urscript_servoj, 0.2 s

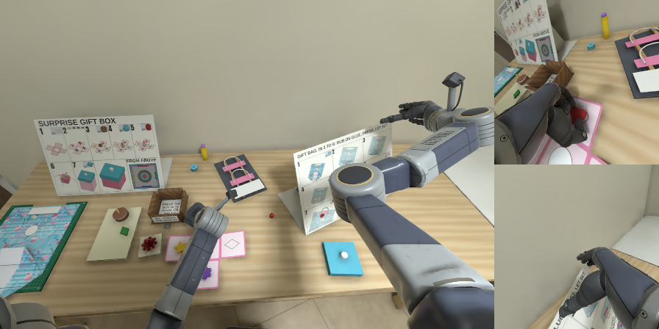R joints 1 73 68 64 -11 -67 4, 712 -426 1093, 62 54 -57, 65 -76 0, 96, tips 15 -12 123, 21 106 124, 4 106 125, -13 107 122, -28 104 102. L joints -43 7 27 88 -36 -72 78, 492 165 775, 17 -12 -98, -59 -80 -1, 17, tips 17 -25 107, 17 -69 108, 6 -45 64, -10 -42 57, -22 -41 52. Torso joints 609. Base. Camera 114 3 1471, 69 4 -73, 5 -100 0
servoj([0.0106, 1.2757, 1.1933, 1.1215, -0.1862, -1.1762, 0.0632]) # right
rq_move(0) # right
set_thumb([0.015, -0.012, 0.123]) # right
set_index([0.021, 0.106, 0.124]) # right
set_middle([0.004, 0.106, 0.125]) # right
set_ring([-0.013, 0.107, 0.122]) # right
set_little([-0.028, 0.104, 0.102]) # right
servoj([-0.7486, 0.1235, 0.4631, 1.5436, -0.6229, -1.2611, 1.3572]) # left
rq_move(210) # left
set_thumb([0.017, -0.025, 0.107]) # left
set_index([0.017, -0.069, 0.108]) # left
set_middle([0.006, -0.045, 0.064]) # left
set_ring([-0.010, -0.042, 0.057]) # left
set_little([-0.022, -0.041, 0.052]) # left
set_torso([0.609])
set_base([0.000, 0.000, 0.0000])

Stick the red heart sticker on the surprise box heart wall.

servoj([-0.7446, 0.1069, 0.4611, 1.5239, -0.6123, -1.2191, 1.3521]) # left
rq_move(250) # left
set_thumb([0.018, -0.029, 0.105]) # left
set_index([0.018, -0.065, 0.106]) # left
set_little([-0.022, -0.042, 0.052]) # left
set_base([0.000, 0.000, 0.0001])
